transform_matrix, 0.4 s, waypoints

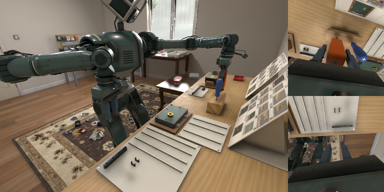R 309 -359 169, 0 0 -100, 18 -98 0, 30. L 547 291 174, -1 1 -100, 4 -100 -1, 60. Base. Camera 699 -649 454, -57 71 -42, 79 61 -3
right matrix: 0.984 0.176 0.000 0.309 0.176 -0.984 0.003 -0.359 0.000 -0.003 -1.000 0.169; gripper: 0.030
left matrix: 0.999 0.044 -0.012 0.547 0.044 -0.999 0.009 0.291 -0.012 -0.010 -1.000 0.174; gripper: 0.060
base: 0.000 0.000 0.000

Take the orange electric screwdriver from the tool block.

right matrix: 0.984 0.176 0.000 0.309 0.176 -0.984 0.003 -0.359 0.000 -0.004 -1.000 0.169
left matrix: 0.999 0.044 -0.011 0.547 0.044 -0.999 0.008 0.291 -0.011 -0.009 -1.000 0.159
